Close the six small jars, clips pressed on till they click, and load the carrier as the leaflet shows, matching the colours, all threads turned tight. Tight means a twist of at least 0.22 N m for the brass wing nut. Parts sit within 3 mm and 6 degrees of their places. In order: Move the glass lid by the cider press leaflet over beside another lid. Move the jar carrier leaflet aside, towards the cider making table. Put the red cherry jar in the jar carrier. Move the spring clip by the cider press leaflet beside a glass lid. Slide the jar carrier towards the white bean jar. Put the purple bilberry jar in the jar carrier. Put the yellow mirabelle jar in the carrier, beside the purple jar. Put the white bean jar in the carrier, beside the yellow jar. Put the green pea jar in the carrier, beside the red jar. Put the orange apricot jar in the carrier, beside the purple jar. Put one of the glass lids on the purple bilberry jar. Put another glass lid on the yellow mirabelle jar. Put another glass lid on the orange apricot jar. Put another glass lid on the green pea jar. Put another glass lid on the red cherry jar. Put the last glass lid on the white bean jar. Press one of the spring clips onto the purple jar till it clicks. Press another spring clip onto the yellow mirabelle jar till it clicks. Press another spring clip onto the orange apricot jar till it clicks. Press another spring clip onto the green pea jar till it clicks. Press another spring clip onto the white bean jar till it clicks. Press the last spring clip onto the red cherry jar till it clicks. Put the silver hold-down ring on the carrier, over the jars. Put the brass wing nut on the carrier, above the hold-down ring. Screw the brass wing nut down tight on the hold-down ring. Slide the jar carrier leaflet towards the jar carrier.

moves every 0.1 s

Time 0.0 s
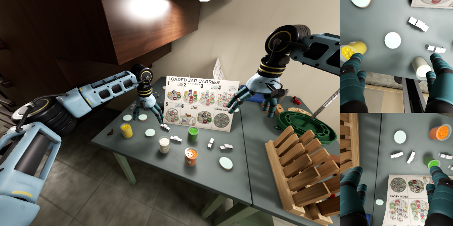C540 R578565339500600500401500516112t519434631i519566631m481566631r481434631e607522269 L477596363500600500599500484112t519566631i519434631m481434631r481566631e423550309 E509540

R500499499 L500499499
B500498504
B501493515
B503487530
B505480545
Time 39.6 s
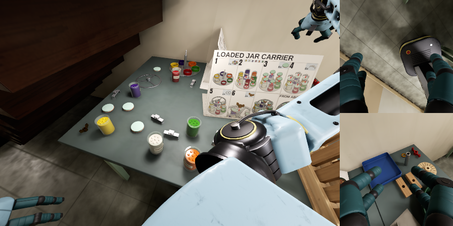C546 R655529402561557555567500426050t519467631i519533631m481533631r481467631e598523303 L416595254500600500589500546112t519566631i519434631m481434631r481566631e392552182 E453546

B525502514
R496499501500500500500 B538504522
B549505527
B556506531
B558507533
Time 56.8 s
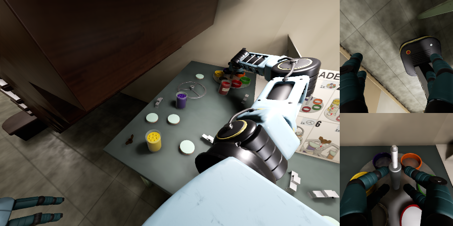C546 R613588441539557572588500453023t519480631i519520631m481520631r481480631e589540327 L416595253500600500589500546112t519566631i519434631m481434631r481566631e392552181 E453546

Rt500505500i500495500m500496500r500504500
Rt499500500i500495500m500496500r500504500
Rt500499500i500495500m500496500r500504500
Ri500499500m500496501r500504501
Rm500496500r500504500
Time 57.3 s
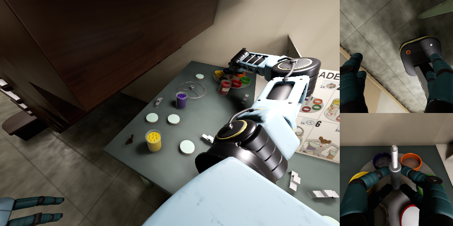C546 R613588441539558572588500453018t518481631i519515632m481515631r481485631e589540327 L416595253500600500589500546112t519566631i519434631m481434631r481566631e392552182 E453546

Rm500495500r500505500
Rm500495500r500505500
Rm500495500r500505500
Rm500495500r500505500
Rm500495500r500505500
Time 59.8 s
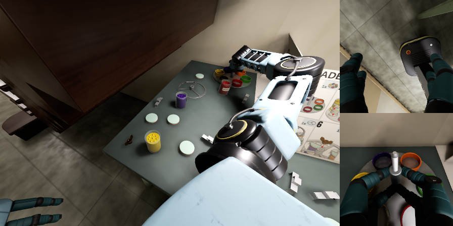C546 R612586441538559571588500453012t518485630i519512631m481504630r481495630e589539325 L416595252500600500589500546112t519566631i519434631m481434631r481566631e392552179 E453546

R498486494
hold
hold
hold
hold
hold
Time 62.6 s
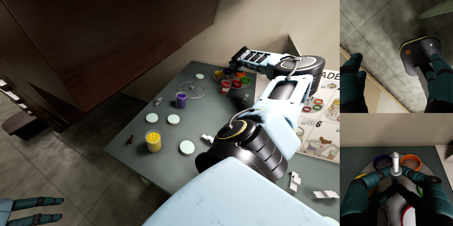C546 R613586441538558572588500453012t519485630i519514631m481505630r481496629e590539326 L416596253500600500589500546112t519566631i519434631m481434631r481566631e392552181 E453546

R500504498501500499500t500497500i500503500m500503500r500497500
R499504499t500496500i500505500m500504500r500495500
Rt500490500i500510499m500515500r500485501
Rt500489501m500515501r500485502
Rt500496501i500505500
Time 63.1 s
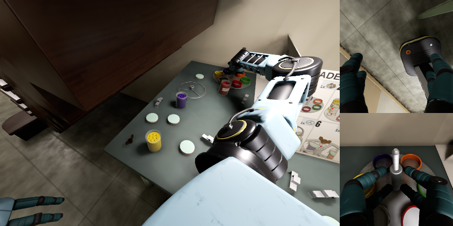C546 R613588441539557572588500453032t519475630i519523631m481518631r481483630e589540326 L416596253500600500589500546112t519566631i519434631m481434631r481566631e392552181 E453546

R500499498t500502500r500494500
R498496495t500503500m500503500r500497500
R497493492t500495500i500506500m500508500r500491500
R495489488t500482500i500518500m500519500r500480500
R493486486500500501500t500479500i500522500m500522500r500477500
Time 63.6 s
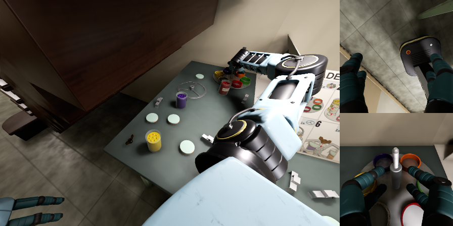C546 R612586439539557572588500453046t519468631i519530631m481530631r481470631e590538325 L416596253500600500589500546112t519566631i519434631m481434631r481566631e392552181 E453546

R492483484501503504500r500483500
R491482482502507508500t500493500
R489480479503513514500
R488479477504518520500
R487479476505523526500
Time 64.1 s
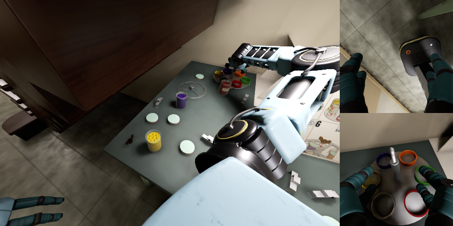C546 R608580433540560570582512443077t519453631i519547631m481546631r481453631e593531319 L416596253500600500589500546112t519566631i519434631m481434631r481566631e392552182 E453546

R486479475507527531500
R485480473507531535500
R484479470508534537500e509497485
R483481469508536540500
R482483468509538542500
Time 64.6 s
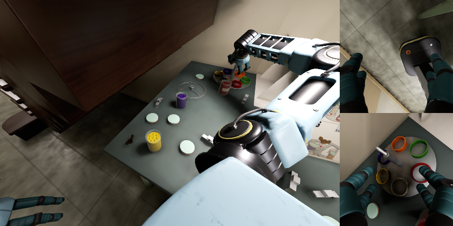C546 R602572422536571561538548421078t519453631i519547631m481547631r481453631e596528313 L416596253500600500589500546112t519566631i519434631m481434631r481566631e392552182 E453546

R482486468509539544500
R482489467509540545500
R482493467509541546500
R483497468509540546500
R484503469509539545500
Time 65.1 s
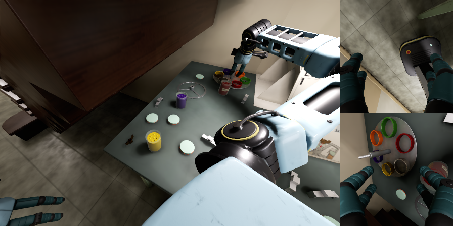C546 R595569409521581555461559429078t519453631i519547631m481547631r481453631e600528304 L416596253500600500589500546112t519566631i519434631m481434631r481566631e392552182 E453546

R485508471509538543500
R487513473508536541500
R488516477508534539500e511511472
R490517480507531536500e509511475
R492517483506528532500e508512477
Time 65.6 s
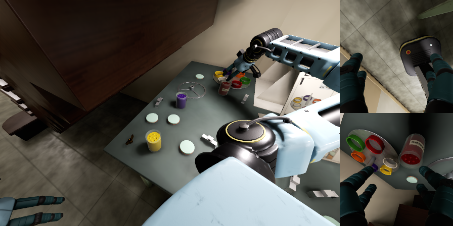C546 R589574400504580559409528468078t519453631i519547631m481547631r481453631e605531293 L416596254500600500589500546112t519566631i519434631m481434631r481566631e392552182 E453546

R493514485505524528500
R494512488504520523500
R496507492503513516500
R498504495
hold
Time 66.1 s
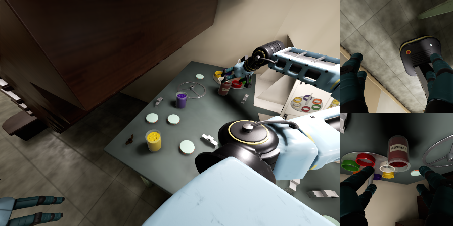C546 R587578396497577564400501494078t519453631i519547631m481547631r481453631e607533286 L416596254500600500589500546112t519566631i519434631m481434631r481566631e392552182 E453546

hold
hold
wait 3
R501500500
R501501500
R501501500
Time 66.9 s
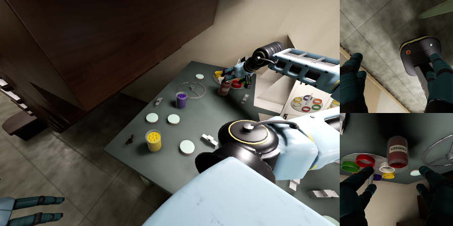C546 R587579396496577564400500494078t519453631i519547631m481547631r481453631e607533286 L416596254500600500589500546112t519566631i519434631m481434631r481566631e392552182 E453546

hold
hold
hold
R497505505
R495511511
R494515516
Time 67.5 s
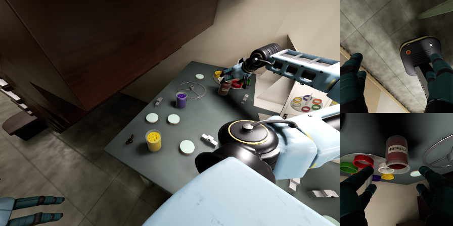C546 R586581398496577564400500494078t519453631i519547631m481547631r481453631e607534288 L416596254500600500589500546112t519566631i519434631m481434631r481566631e392552182 E453546

R496516518t500505500i500495500m500495500r500505500
R498514518
R499512516t500510500i500490500m500490500r500510500
R500508511t500512500i500488500m500488500r500512500
R500504505t500512500i500488500m500488500r500512500
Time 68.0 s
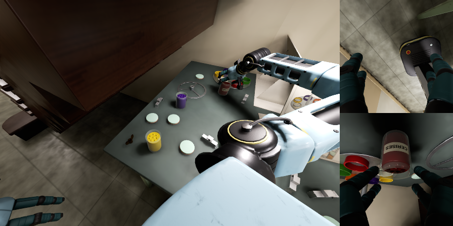C546 R585586405496577564400500494055t519465631i519536631m481535631r481464631e605535295 L416596254500600500589500546112t519566631i519434631m481434631r481566631e392552182 E453546

Rt500501500i500488500m500488500r500512500
Rt500501500i500499500m500496500r500505500
Rt500507498i500490498m500493498r500507498
Rt500515497i500482496m500486496r500513496
Rt500518496i500476494m500481494r500519494
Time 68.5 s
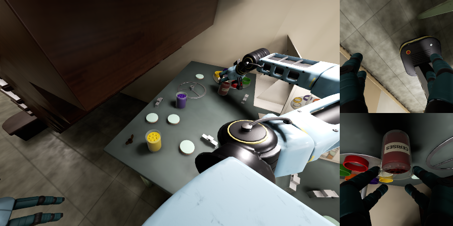C546 R585587405496577564400500494052t519466631i519534631m481521629r481479629e605535296 L416596254500600500589500546112t519566631i519434631m481434631r481566631e392552182 E453546

R500497499r500514496
R500487499t500519497i500473493m500490497r500511497
R502476500500502500500r500505499
R510469504501510500500i500472493m500498500
R519467510501520500500e495492510
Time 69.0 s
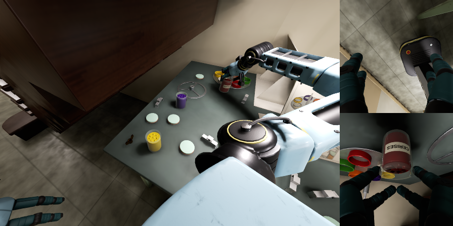C546 R587580406499577564400500499051t519467631i519535631m481508625r481492625e605534296 L416596253500600500589500546112t519566631i519434631m481434631r481566631e392552182 E453546

R531475517501532500500
R539483523500540500500
R544489527500546499500
R546491528501548499500
R547491528501548499500
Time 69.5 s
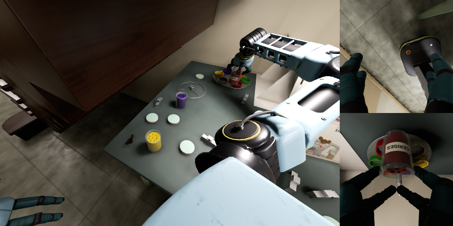C546 R603574416533577554415500552051t519468631i519535631m481508626r481492625e600531308 L416596253500600500589500546112t519566631i519434631m481434631r481566631e392552182 E453546

R545493526502546499500
R537502520501538499500
R527512513501528499500
R516513506
R508507501501508499500
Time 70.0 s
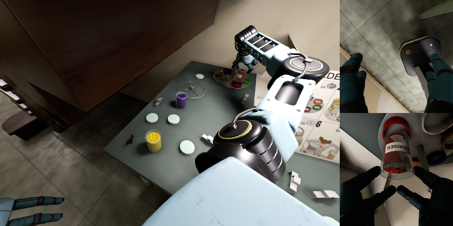C546 R616576422553577536443500582051t519468631i519535631m481508626r481492625e590539326 L416596253500600500589500546112t519566631i519434631m481434631r481566631e392552181 E453546

hold
R500499498
hold
hold
R499502499
